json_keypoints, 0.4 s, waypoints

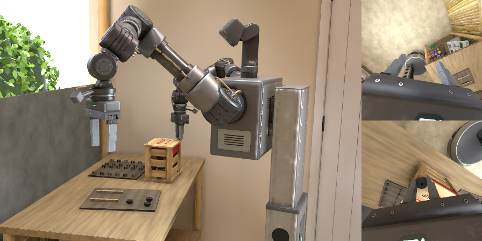R 530 -435 207, 0 0 -100, -82 57 0, 26. L 279 610 383, -1 0 -100, 89 -46 -1, 80. Base. Camera -362 1524 618, 41 -90 -15, -91 -41 2
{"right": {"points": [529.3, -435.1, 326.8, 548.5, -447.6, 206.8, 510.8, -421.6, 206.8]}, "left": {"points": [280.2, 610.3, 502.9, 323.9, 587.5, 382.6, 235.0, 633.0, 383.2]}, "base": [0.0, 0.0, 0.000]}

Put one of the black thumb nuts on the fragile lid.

{"right": {"points": [529.0, -434.9, 326.6, 535.0, -443.0, 206.6, 524.0, -426.1, 206.6]}, "left": {"points": [280.5, 610.7, 502.6, 324.2, 587.8, 382.4, 235.3, 633.4, 382.9]}, "base": [-0.2, 0.0, 0.000]}
